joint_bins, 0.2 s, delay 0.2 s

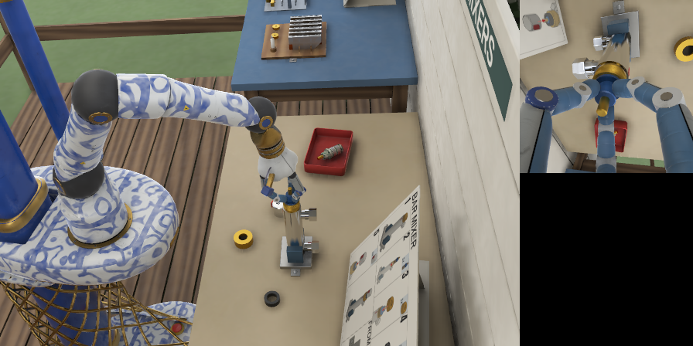R joints 31 30 56 109 -34 46 -109, 513 117 220, 17 7 -98, -86 50 -11, 16, tips 0 -16 146, 14 8 145, -15 8 145. Torso joints 537. Base. Camera 800 -828 1227, -26 68 -68, 96 25 -11

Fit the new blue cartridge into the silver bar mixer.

129 127 129 127 130 130 127 32 128 127 128 129 128 128 127 129 128 128 128 128 128
